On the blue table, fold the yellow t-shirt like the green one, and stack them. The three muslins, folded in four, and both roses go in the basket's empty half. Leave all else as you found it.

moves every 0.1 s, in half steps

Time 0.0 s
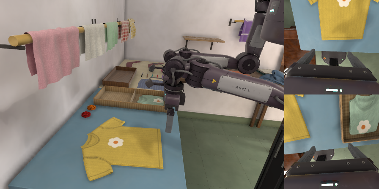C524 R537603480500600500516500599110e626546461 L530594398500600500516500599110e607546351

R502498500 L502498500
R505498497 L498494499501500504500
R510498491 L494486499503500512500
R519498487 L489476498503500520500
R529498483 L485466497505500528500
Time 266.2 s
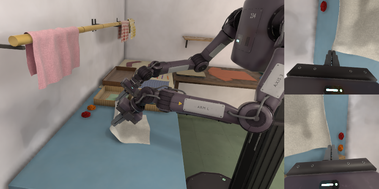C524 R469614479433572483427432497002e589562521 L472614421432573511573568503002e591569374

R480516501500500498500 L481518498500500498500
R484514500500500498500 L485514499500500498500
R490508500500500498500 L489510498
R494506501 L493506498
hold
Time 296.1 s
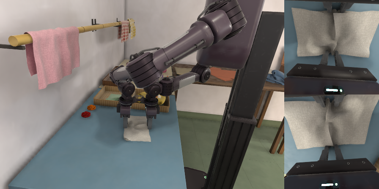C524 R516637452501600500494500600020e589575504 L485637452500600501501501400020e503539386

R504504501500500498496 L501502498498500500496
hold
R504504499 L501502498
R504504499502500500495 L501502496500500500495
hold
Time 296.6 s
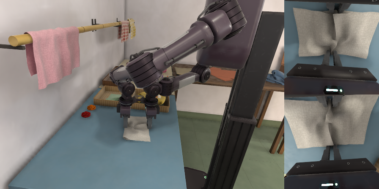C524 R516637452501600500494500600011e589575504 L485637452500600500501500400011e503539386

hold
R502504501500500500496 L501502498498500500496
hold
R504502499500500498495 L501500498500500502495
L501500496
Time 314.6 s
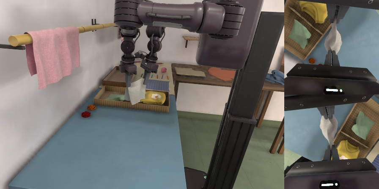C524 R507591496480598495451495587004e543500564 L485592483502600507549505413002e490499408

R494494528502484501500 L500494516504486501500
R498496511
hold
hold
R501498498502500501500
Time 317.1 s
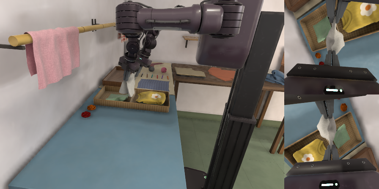C524 R493589523465594497418471550004e561496578 L480590501481595525582529451002e490504412

R479496532509480510500 L495496520510482508500
R479496532506480509500 L495498522510482508500
R479496532506482509500e518496508 L493498522508482508500e503504520
R474498529507484513500e512496505 L484498520507484511500e500500518
R469500526506488515500 L476498520508488515500e502502518
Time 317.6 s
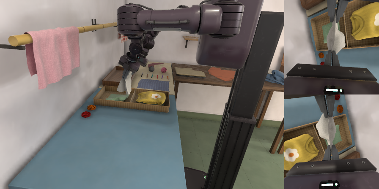C524 R485589532456590496414460533004e567496580 L476589508469591528586540467002e491506416

R464500523504490517500 L471502517508490515500e504504517
R462500520504492517500 L469502518506492515500
R462500520506492517500 L467500518506494517500
R462502522506492517500 L467500518507494519500
R462500522504492517500 L469500518506492517500
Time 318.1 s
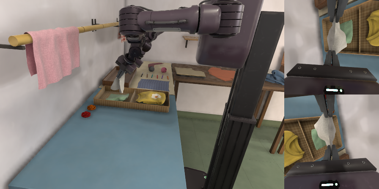C524 R474590539443582496420446524004e569498581 L467590514453583530580554475002e492507421

R462500522504492517500 L469500518506492517500
R462500522504492517500 L469500518506492517500
R462500520504492517500 L469500518506494517500
R462500520504494517500 L469500518506494517500
R463498519504494517500 L469500516506492517500
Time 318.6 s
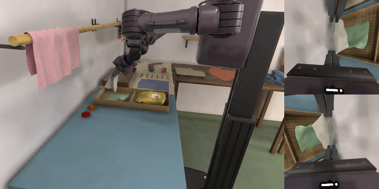C524 R463591545431572494428433516004e569501581 L458591519439573531572567484002e494509426

R469498516506492515500e489506497 L473500515506494515500
R473498515505494513500e486504495 L479498513505494513500e508502525
R480496511502496510500 L485498508504496509500
R489498505502498508500 L491496504501498506500
R496498501 L496498501
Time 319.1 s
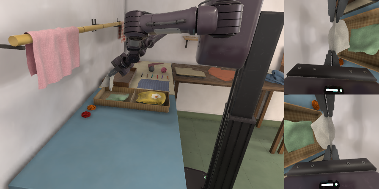C524 R457591549425566493434426511004e568503581 L453591523431566531566574489002e495510431

L500498498500500502500
hold
L503498495
hold
hold
hold
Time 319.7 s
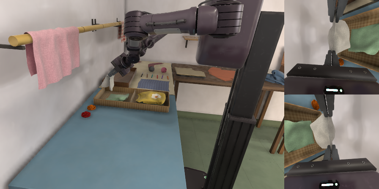C524 R457591549425566493434426511004e568503581 L453591523431566531566574489002e495510431

R501498496
hold
hold
hold
hold
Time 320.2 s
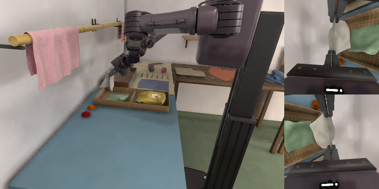C524 R457591549425566493434426511004e567503581 L453591523431566531566574489002e495510431

hold
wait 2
R497500497500498502500 L495502497500500502500
R491506498 L489506498501500504500
R484512500501500504500 L484510500501500506500
R476512502502500508500 L478514501501498506500
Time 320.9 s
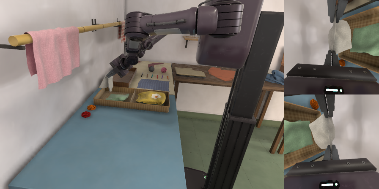C524 R454593549423564493436424510004e566505580 L449593523429563531564576489002e496511432

R476514504502500508500 L476516502501500506500
R478514501500500508500 L478516501502500508500
R480516501499500506500 L480514501502500508500
R482516500501500506500 L484516500501500506500
R492520500 L492522500
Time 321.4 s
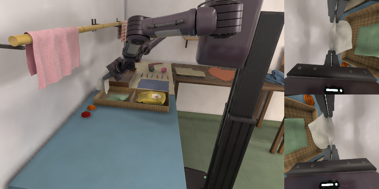C524 R447598550420559493440420510004e561510577 L443598524426559531559580490002e498514435

R500526498 L500528498
R502528500 L501528496
R503528497e485516487 L503528495
R509522496e487510491 L509522496
R517516494500500498500 L517516494501500498500
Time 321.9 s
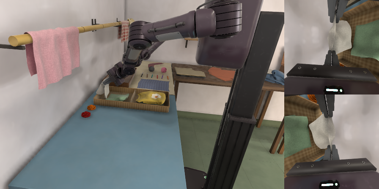C524 R448606550420559493440420510004e558514575 L444606524426559531560580490002e500519437

R525510494499500496500 L525510494501500496500
R532506494501500494500 L529506493499500494500e503502505
R534504494501500494500 L533504492499500494500
R531506492499500496500 L533504492499500494500
R531510492499500494500e512510505 L531510491499500494500
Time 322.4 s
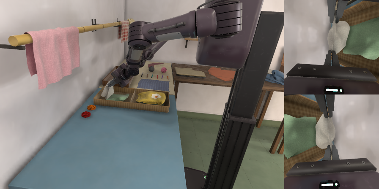C524 R457608548423563493436424511004e562513577 L452608523429564531564576489002e499519435

R529512493499500494500e516514506 L527514491499500494500
R529514493501500494500e511512503 L529514493501500494500
R529516493501500494500 L529514493501498494500
R527514493499500494500 L529516493499498494500
R527516493499500494500 L529518493499500494500
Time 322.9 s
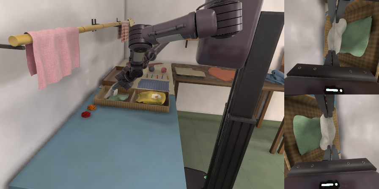C524 R464613547427568492432428511004e566515579 L460613522433568530568572489002e500522435

R525516494499498494500 L525516494499500494500
R523520494499498494500 L523518492499498496500
R523520494501498496500 L525520494499498496500
R523520494501498496500 L525522494499498496500
R523520494499498496500 L523522492501498496500
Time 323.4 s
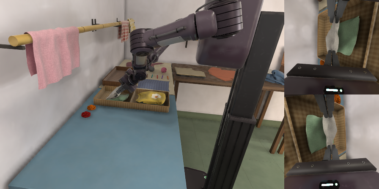C524 R470619546430571491428431511004e567516579 L467619521436571529572569489002e501526435

R521522495499498496500 L521522493501498496500
R517522496 L519522493e509508512
R517524494 L519524495500498498500e512512514
R516522496500498498500 L517520496
R514516497 L515516494
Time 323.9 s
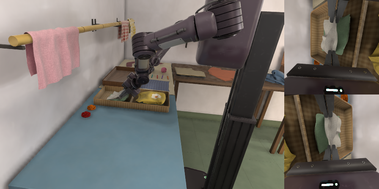C524 R474625546432573489427433510004e568519579 L471626520437573528573567490002e503529436

R509510496 L509510496
R507506496 L507508496
R503502497 L503504497500498498500
hold
L501498498500500500500
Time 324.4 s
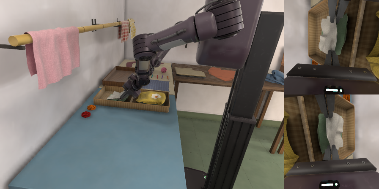C524 R476627545432573489427433510004e568520578 L472627520437573527574567490002e504531437

hold
hold
R504500501502500500500 L502500493500498500500
R507502502504502499505 L506502490498498500510
L504500493498498500506
R502498500502500500510 L501498496498498500511
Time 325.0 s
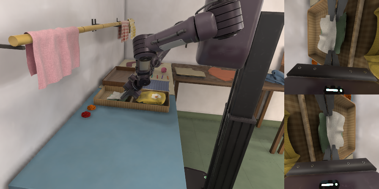C524 R476628546432573491426433510004e568520578 L473628519437573526574567490002e504531437

R500496500500500500500 L497496497
R498494500500500500516 L497496497500500500518
R498492499 L500494498
R499490496500500500504 L501492498500500500511
R507488496 L505488497
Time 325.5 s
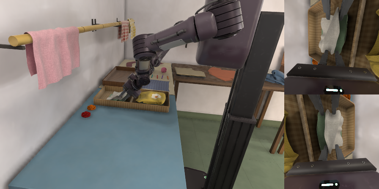C524 R476627546433573491426433510024e568519578 L472627519437573525574567490023e504531436

R513486495 L514484497
R519484495 L519482495
R525480494500500502504 L523482494500500502504
R525478494 L523480492
R522478497 L523478492
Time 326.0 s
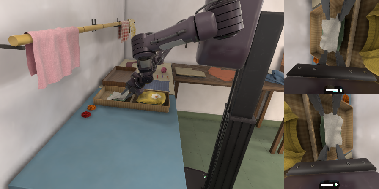C524 R481622545432573491427433510028e573517581 L477622518436573525573567490027e503530434

R520478497 L521476493
R522478497500500502503 L520476491500500502503
R522476497 L520478489e498494499
R520476497501500504500 L518476489501500504500
R514474497501500504500 L513474487
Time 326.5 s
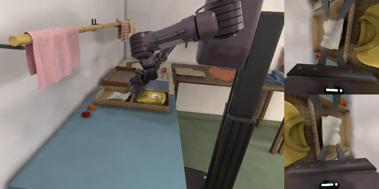C524 R486616545431572491428431509031e580514584 L482616516435572526572569490030e501529432

R512474497501500504503 L510474483501500504504
R510474498501500506500 L508474482501500506500
R512474497501500506500 L508474482501500506500
R512474497501500506500 L508474482501500506500
R510474498499500506503 L510474481501498506503
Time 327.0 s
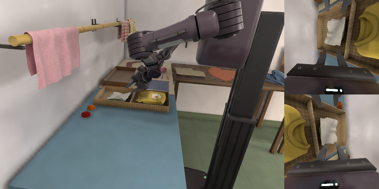C524 R489609545427568492431428509034e586511585 L485609512432568527569572491034e499528428

R509478496499500506500 L507480478499498506500
R505482495 L504484474499500504500
R504488493501500504500 L499486471501500504500
R502486491501500506503 L499488469501500506503
R504488491501500504500 L501488469501500506500e492490485
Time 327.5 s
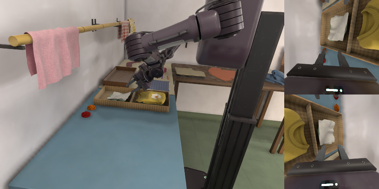C524 R490605544424565492435425509040e590511586 L485605505429565527565575492040e497529422

R504488493501500504500 L501486469501500504500
R503486495501500506500 L499486469501500504500
R504486493501500506503 L501488471499500504500
R504488491501500504500 L501488469499500506500
R504488493501500504500 L501488469501500506504
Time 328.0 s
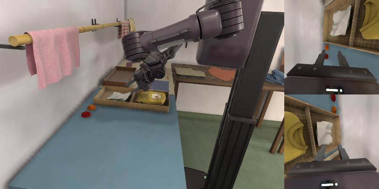C524 R491602542422562493438422508043e592511586 L485602497426562527562578491040e496527416

R502486493501500506500 L499486469501498504500
R504486491 L501488471501498504500
R502488493499500504500 L502490475501500504500
R501490496501500504503 L501490477501500504500
R503494495501500504500 L500492484
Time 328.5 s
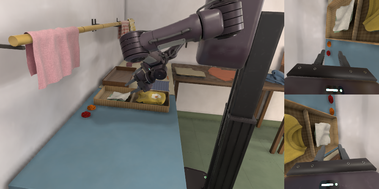C524 R491599541419559493441420508043e593511586 L485599490424559527559580493044e495526410

R503494495 L501494487500500502500
hold
hold
hold
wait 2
B500501503
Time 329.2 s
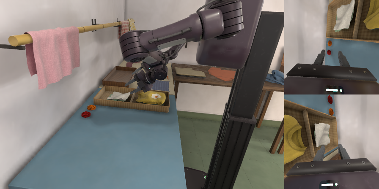C524 R492598541419558493442419508046e593511586 L485598489423558527558581493044e494526409

B498505512
L501498496 B496511525
B494517538
B493522550
B491526559
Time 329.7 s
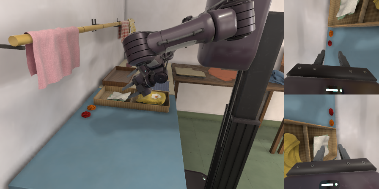C524 R483598521420558484441419501046e579511578 L482598469421558519559581499044e500526390

B490529566
R502498501 B489531571
B488532575
L501500506498500500500 B488531574
B488530571
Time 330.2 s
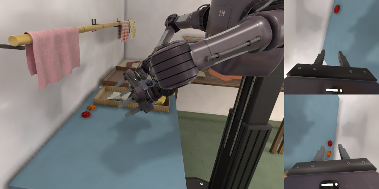C524 R470598470427558463443419485046e548511550 L484598419419558496557581515044e523526348

B488528566
B491525559
B493521549
B495516537
B497510525
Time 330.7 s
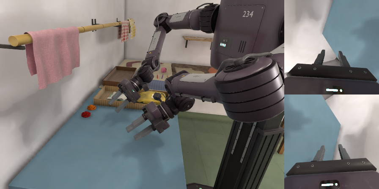C524 R472598428437558449448419473046e530511524 L495599381421558480552581527044e548526321

B498505512
hold
hold
hold
hold
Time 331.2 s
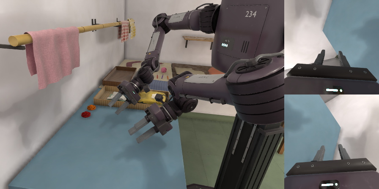C524 R472598425438558447448419473046e529511521 L497598379422558478552581527044e551527319

hold
hold
hold
hold
hold
Le509504487
